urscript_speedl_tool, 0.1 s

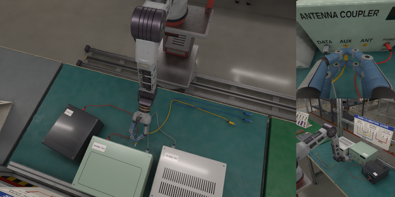R -115 1018 230, -27 53 -81, -95 1 32, 0, tips 18 -3 146, 18 6 148, -18 9 147, -18 -6 147. Base. Camera 1092, -5 91 41, 100 6 0

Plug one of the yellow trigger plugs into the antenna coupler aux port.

speedl(in_tool([0.004, 0.000, 0.006, 0.00, 0.00, 0.00]), a=5)
rq_move(255)
set_thumb([0.000, 0.000, 0.000])
set_index([0.000, 0.000, 0.000])
set_middle([0.000, 0.000, 0.000])
set_ring([0.000, 0.000, 0.000])
set_base([0.000, 0.000, 0.00])
